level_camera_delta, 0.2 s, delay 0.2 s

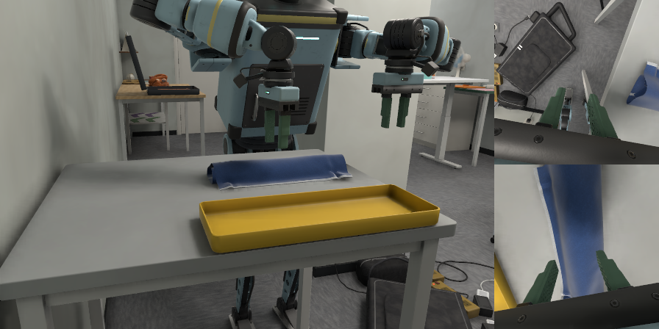R 67 185 838, -1 100 -1, -37 0 93, 58. L 364 159 930, 0 100 -1, -96 0 -27, 34. Base. Camera 275, 0 28 96, 100 -1 0

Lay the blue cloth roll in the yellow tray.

R508501505500513500500 B500500500
